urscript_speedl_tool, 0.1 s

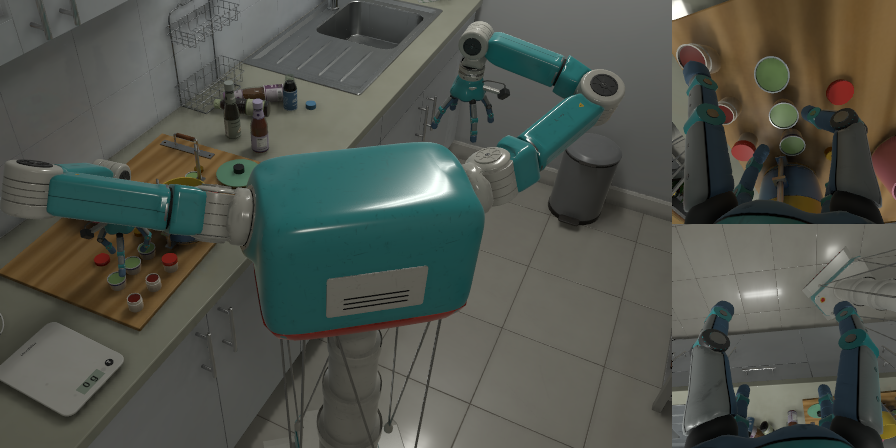R 332 867 1390, 0 100 0, -98 0 -21, 126, tips 0 -73 123, 72 0 123, 0 72 123, -72 0 123. L -471 1081 1142, -1 100 0, -99 -1 -12, 54, tips 0 34 123, 91 0 113, 0 -34 123, -92 0 112. Base. Camera 1167, 1 66 75, 100 -2 0

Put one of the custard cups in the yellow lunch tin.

speedl(in_tool([0.000, 0.000, 0.000, 0.00, 0.00, 0.00]), a=5) # right
rq_move(0) # right
set_thumb([0.000, 0.000, 0.000]) # right
set_index([0.000, 0.000, 0.000]) # right
set_middle([0.000, 0.000, 0.000]) # right
set_ring([0.000, 0.000, 0.000]) # right
speedl(in_tool([-0.001, -0.005, 0.051, 0.00, 0.00, 0.00]), a=5) # left
rq_move(145) # left
set_thumb([0.000, 0.000, 0.000]) # left
set_index([0.000, 0.000, 0.000]) # left
set_middle([0.000, 0.000, 0.000]) # left
set_ring([0.000, 0.000, 0.000]) # left
set_base([0.000, 0.000, 0.00])
